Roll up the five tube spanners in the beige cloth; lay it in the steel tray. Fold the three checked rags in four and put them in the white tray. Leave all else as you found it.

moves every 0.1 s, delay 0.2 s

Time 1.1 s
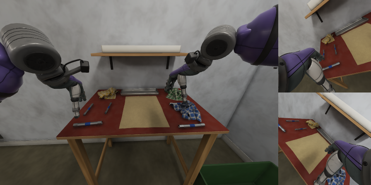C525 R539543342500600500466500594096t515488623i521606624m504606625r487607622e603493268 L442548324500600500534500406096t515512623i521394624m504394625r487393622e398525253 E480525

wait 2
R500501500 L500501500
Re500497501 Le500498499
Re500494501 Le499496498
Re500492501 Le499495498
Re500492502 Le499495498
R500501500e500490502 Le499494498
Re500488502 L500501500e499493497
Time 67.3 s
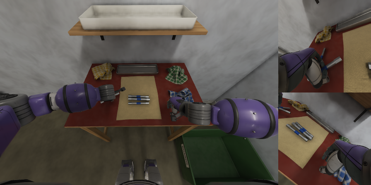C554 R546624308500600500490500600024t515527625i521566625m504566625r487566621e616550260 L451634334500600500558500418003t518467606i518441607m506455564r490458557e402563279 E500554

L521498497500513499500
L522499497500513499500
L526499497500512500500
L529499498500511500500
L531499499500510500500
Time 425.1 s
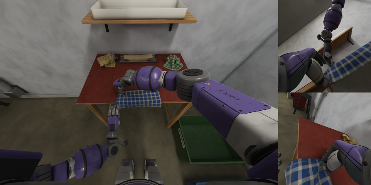C554 R465636350500600500422500562001t514534625i522551626m504550626r487550622e544559301 L464641315500537593500593463049t515485624i521421625m504421625r487420621e416597233 E500554

Rt502521493i498487495m501493496
Rt503527489i498483493m501491495
R500501501
R500500503
R500499506
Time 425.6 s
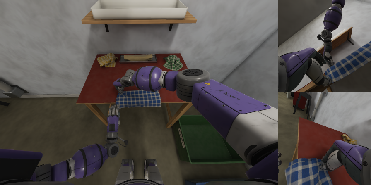C554 R465636350500600500422500562000t513535625i519550625m504551627r487547622e544559301 L464641315500537593500593463049t515485624i521421625m504421625r487420621e416597233 E500554

R500499509
R500498509
R499498507
R499499504
hold
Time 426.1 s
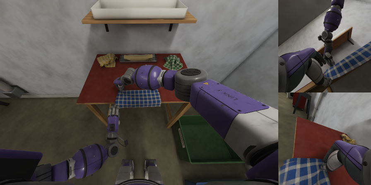C554 R465635354500600500422500562000t512535625i517549625m503551627r487547622e542559301 L464641315500537593500593463049t515485624i521421625m504421625r487420621e416597233 E500554

hold
hold
hold
hold
hold
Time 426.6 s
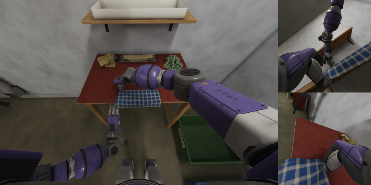C554 R465635354500600500422500562000t512535625i517549625m503551627r487547622e541559301 L464641315500537593500593463049t515485624i521421625m504421625r487420621e416597233 E500554

L500502503501500500500t500502500i500498500m500499500r500498500
L500504507502500500500
L499506511502500500500
L498507514503500500500m500499500
L498506516
L499505516502500500500
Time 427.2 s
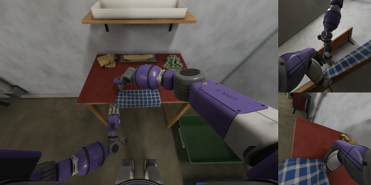C554 R465635354500600500422500562000t512535625i517549625m503551627r487547622e541559301 L464642318500534594500594466052t515487624i521419625m504420625r487419621e419598235 E500554

L500503517
L500500516
L500496513
L500492510
L500487506
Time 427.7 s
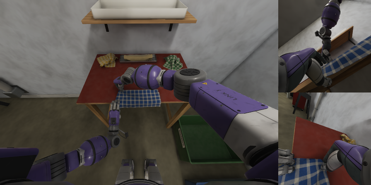C554 R465635354500600500422500562000t512535625i517549625m503551627r487547622e541559301 L464644327500531595500595469053t515487624i521419625m504419625r487418621e423599241 E500554

L499485502
L499487499
L500490500
L500495500
hold
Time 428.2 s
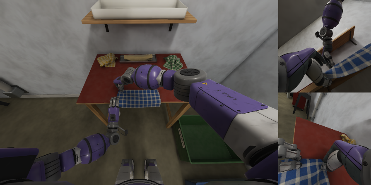C554 R465635354500600500422500562000t512535625i517549625m503551627r487547622e541559301 L464637329500532595500595468053t515487624i521419625m504419625r487418621e419597241 E500554

hold
hold
hold
hold
hold
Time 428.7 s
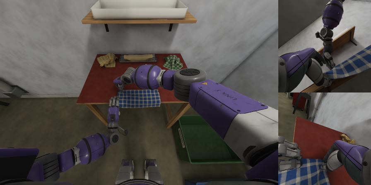C554 R465635354500600500422500562000t512535625i517549625m503551627r487547622e541559301 L464637329500532595500595468053t515487624i521419625m504419625r487418621e419597241 E500554

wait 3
Lt500498500i500502500m500502500r500502500
Lt500495500i500505500m500505500r500505500
Lm500505500
Lt500495500i500505500m500505500r500505500
Lt500496500i500505500m500505500r500505500
Lt500496500i500505500m500505500r500505500
Lt500496500i500504500m500505500r500505500
Lt500496500i500504500m500505500r500505500
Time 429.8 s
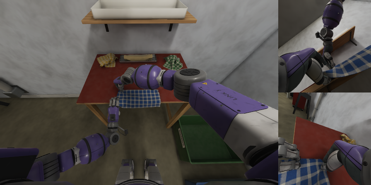C554 R465635354500600500422500562000t512535625i517549625m503551627r487547622e541559301 L464637329500532595500595468039t515481624i521427625m504427625r487426621e419597241 E500554

Lt500496500i500504500m500505500r500505500
Lt500496500i500504500m500505500r500505500
Lt500495500i500504500m500505500r500505500
Lt500494500i500504500m500505500r500505500
Lt500494500i500504500m500505500r500505500
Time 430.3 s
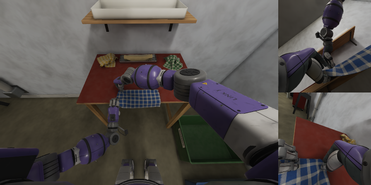C554 R465635354500600500422500562000t512535625i517549625m503551627r487547622e541559301 L464637329500532595500595468028t515477625i521433625m504434625r488433621e419597241 E500554

Lt500493499i500504500m500505500r500505500
Lt500492499i500505500m500505500r500505500
Lt500492499i500505500m500505500r500505500
L500499502i500505500m500505500r500505500
Lt500492499i500505500m500506500r500505500
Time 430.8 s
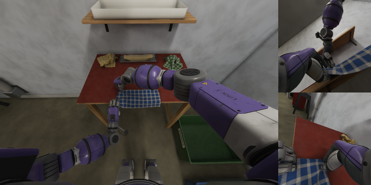C554 R465635354500600500422500562000t512535625i517549625m503551627r487547622e541559301 L464637328500532595500595468019t515473625i521438625m504441626r487440621e418597240 E500554

Lt500492499i500505500m500506500r500505500
Lt500491499i500505500m500506500r500505500
Lt500491499i500505500m500506499r500505500
Lt500491499i500505499r500505500
Lt500490499i500506499
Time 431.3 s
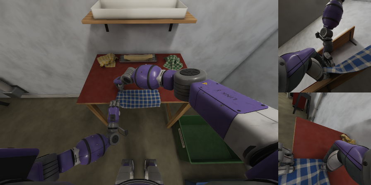C554 R465635354500600500422500562000t512535625i517549625m503551627r487547622e541559301 L464637328500532595500595468007t515470625i521446626m504449626r487448622e418597240 E500554

Lt500489499m500501500
Lt500488498
R500500501 Lt500487498
Lt500486498
Lt500487498i500501500
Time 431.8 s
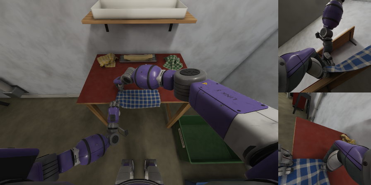C554 R465635354500600500422500562000t512535625i517549625m503551627r487547622e541559301 L464637328501532595500595468001t515468627i521451625m504452626r487453622e418597240 E500554

Lt501483495i500506498m500504498
Lt502475491i499511496m500506497
Lt503468487i498514493m501508495
Li498513494
L499499504
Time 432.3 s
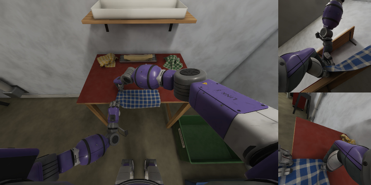C554 R465635355500600500422500562000t512535625i517549625m503551627r487547622e541559301 L464637328501532595500595468000t515466627i522452625m503452626r487453622e418597240 E500554

hold
L500499503
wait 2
L499499502
hold
L500500502
hold
L500500501
hold
L500501501
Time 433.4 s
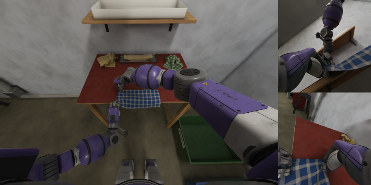C554 R465635355500600500422500562000t512535625i517549625m503551627r487547622e541559301 L464637328500532595500595468000t515465626i523452625m505451626r487453622e419597240 E500554

R500500500 L500502500
L500502500
L500503500m500509496
L500503500
L500504499
L500504499
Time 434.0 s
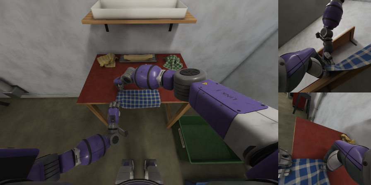C554 R465635354500600500422500562000t512535625i517549625m503551627r487547622e541559301 L464638328500531595500595469000t515465626i523452625m505451626r487453622e419597240 E500554

L500505499
hold
L500504500
hold
hold
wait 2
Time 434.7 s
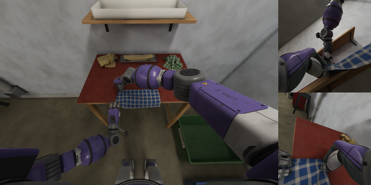C554 R465635354500600500422500562000t512535625i517549625m503551627r487547622e541559301 L464638327500530595500595470000t515465626i524451625m505450626r487453622e420598240 E500554

R499496501 L499500500
R499493501 L498495501498501500500
R498489501501501501500 L497489502498502500500
R498485500 L496483502498503500500
R497484500501501501500e505489505 L496480502499503500500
R497484500501502501500 L496480502499503500500
R497485500 L496480502499503500500
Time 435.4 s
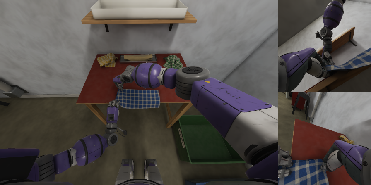C554 R464631354499600501422499563000t512535625i517549625m503551627r487547622e543557302 L463634328503533594499594467000t515465626i523451625m505451626r487453622e415595239 E500554

R498484500501501501500 L496480502499503500500
R497484500501501501500 L497480501498503500500
R498485500 L497482501499503500500
R498487500500501501500 L497484501499502500500
R499491500500501501500 L497489502
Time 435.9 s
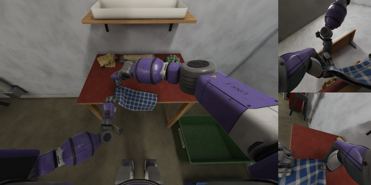C554 R463622355497600503424496565000t512535625i517549625m503551627r487547622e545552304 L461624328507536593497593465000t515465626i523451625m505451626r487453622e405590238 E500554

R499495500 L498494501500501500500
hold
hold
hold
hold
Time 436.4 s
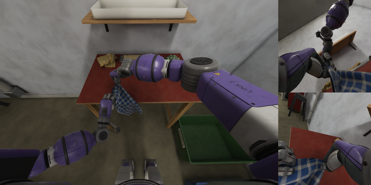C554 R462618355496600503425495566000t512535625i517549625m503551627r487547622e546550305 L460619329510536593496593464000t515465626i523451625m505451626r487453622e402587238 E500554

hold
hold
hold
hold
hold
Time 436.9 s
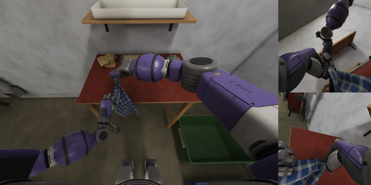C554 R462618355496600503425495566000t512535625i517549625m503551627r487547622e546550305 L460619329510536593496593464000t515465626i523451625m505451626r487453622e402587238 E500554

hold
hold
hold
hold
hold
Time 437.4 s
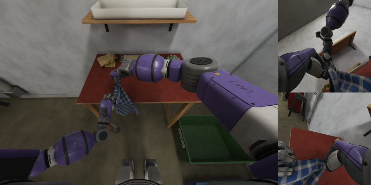C554 R462618355496600503425495566000t512535625i517549625m503551627r487547622e546550305 L460619329510536593496593464000t515465626i523451625m505451626r487453622e402587238 E500554

hold
hold
hold
hold
hold
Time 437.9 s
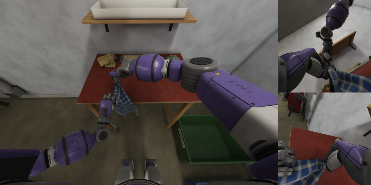C554 R462618355496600503425495566000t512535625i517549625m503551627r487547622e546550305 L460619329510536593496593464000t515465626i523451625m505451626r487453622e402587238 E500554

hold
hold
hold
hold
hold
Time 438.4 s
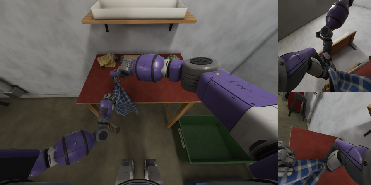C554 R462618355496600503425495566000t512535625i517549625m503551627r487547622e546550305 L460619329510536593496593464000t515465626i523451625m505451626r487453622e402587238 E500554

hold
hold
hold
hold
hold
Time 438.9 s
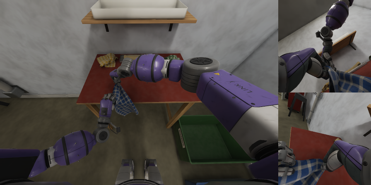C554 R462618355496600503425495566000t512535625i517549625m503551627r487547622e546550305 L460619329510536593496593464000t515465626i523451625m505451626r487453622e402587238 E500554

R500499500 L500499500
R501493500501502500500 L500492500500500502500
R501485501501504499500 L499483501501501504500
R502475502501505499500 L498472502502502505500e484485504
R503469502500506499500 L497465503502503507500
R504465502500507499500e505478505 L497462503503504508500
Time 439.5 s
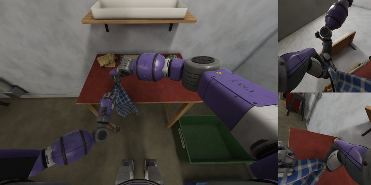C554 R462616355496600504426495567000t512535625i517549625m503551627r487547622e547549305 L460616329509536593495593464000t515465626i523451625m505451626r487453622e400585238 E500554

R505465502500507498500 L498463503503504509500
R507464502501508499500 L498464505504504510500
R509466502501509499500 L499468506504505511500
R511466503502510500500 L500470507505506512500
R513467503502510500500 L500472507505506513500
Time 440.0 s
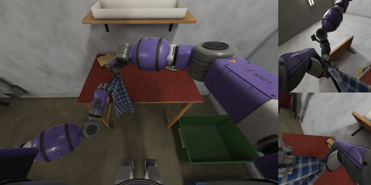C554 R465598356499600505436496576000t512535625i517549625m503551627r487547622e550539307 L459597331510533594478593470000t515465626i523451625m505451626r487453622e390575240 E500554

R514468502502510501500e510481501 L500472507505506513500
R514467502502511501500e510480501 L500472507504506513500
R514467502503511501500i502486494e510481500 L501473508504506513500
R515468502503511501500 L502474508505506513500
R517467502504510501500 L503474508505505513500
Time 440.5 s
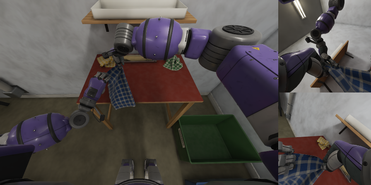C554 R471581357500600509451492587000t512535625i517549625m503551627r487547622e556530308 L459582335513528595455587481000t515465626i523451625m505451626r487453622e383564243 E500554

R517469501504510501500 L503476509505505513500
R518469501505511501500 L504477510504506513500
R517469501505511502500 L505478510504506513500
R518469501505511502500e510482497 L505478510504506513500
R518470501506510501500 L504478509505505513500
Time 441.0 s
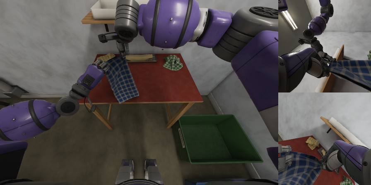C554 R480564358500599516469484594000t515535625i524548625m503551627r487547622e561522307 L460569339516523596434575493000t515465626i523451625m505451627r487453622e380556246 E500554

R518470502507510502500 L504478509505505513500
R518470502508509502500 L504478510504505513500
R518472502509508502500 L503479510504505514500
R518472502510508502500 L503479510504505514500
R518472502511508503500i495487494e511488494 L504478510504505514500
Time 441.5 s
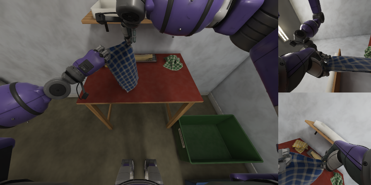C554 R488548358499596528486472595000t514538625i524548625m504548626r487547622e566515305 L464556344521519596418557507000t516463626i524449626m505450627r487453622e379551250 E500554

R518474502510508503500 L505480510503505512500
R514483502507505501500 L502487507502503508500
hold
hold
R504498502
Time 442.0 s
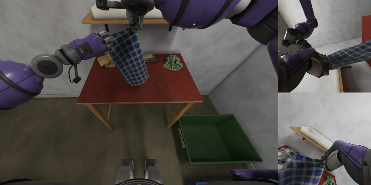C554 R495536359498590543499457590000t516538625i526548625m504548626r487547622e571510303 L467546349526517595409538518000t516461625i525446627m505448628r487453622e380549256 E500554

hold
hold
hold
R510488502505504501500 L501493505501502505500
R516477502509507502500 L506482510503504511500
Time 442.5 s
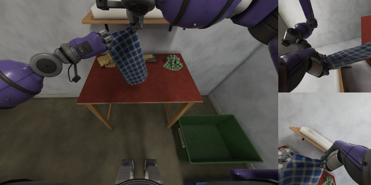C554 R495536359498590544499456590000t516538625i526548625m504548626r487547622e571510303 L468545349526517595409537518000t516461625i525446627m505448628r487453622e380549256 E500554

R519472503511507503500 L508476512504504513500
R518473503511506502500 L508477512504504514500
R516472504512505502500e510490494 L507477512504505514500
R514471504513503501500 L507476513503505513500t501474489
R512472505514502501500 L508474512503504512500
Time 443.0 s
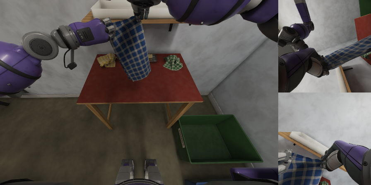C554 R500526360499583556508444583000t516538625i526548625m504548626r487547622e573508302 L472536354530516594406520527000t516460625i525445627m505448628r487453622e384548265 E500554

R512472505514502501500 L509471512503503510500
R511473505514501500500 L509469512502502507500
R510474505513501500500e508494495 L509467511
R509474505514501500500e507494495 L509464510
R509473504514501501500e506495495 L510462509
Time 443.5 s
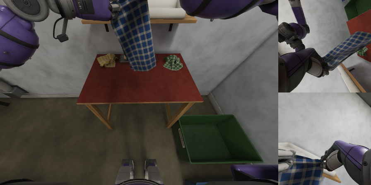C554 R505511362499567574513427567000t516538625i526548625m504547626r487547622e577505299 L477521359534516592406501535000t516460625i525447627m505448628r487453622e391542278 E500554

R508473504513501501500 L511462509
R508473504512501501500 L511463509
R506471504511501501500 L510463508
R504468503510500501500e501491496 L508461506
R502467502509500501500e500489496 L506460504
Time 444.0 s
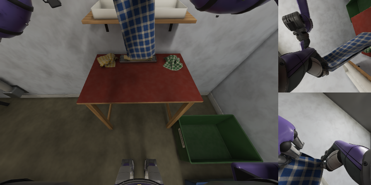C554 R510496365500548588515413548000t515539625i526548625m504548626r487547622e580503297 L483502364534517592406500535000t515460625i525448626m505448628r487453622e399533289 E500554

R502465501508500501500e499489496 L504459503
R502467502507501501500e498490497 L503461503
R502464502508500501500 L503459502
R503466502508500501500 L503460503
R504464501508500501500 L503459502
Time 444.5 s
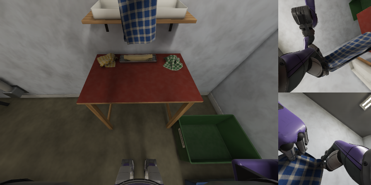C554 R512478367500534594517407534000t515539624i526548625m504548626r487547622e580497295 L486481366534517592406500535000t515460625i525448626m505448628r487453622e407520295 E500554

R503465501508501501500e495489497 L503459502
R502467502507501501500e495489497 L502461502
R502472502506500501500e496491497 L502467502
R501481501505500501500 L502478501
R501489500 L501488500
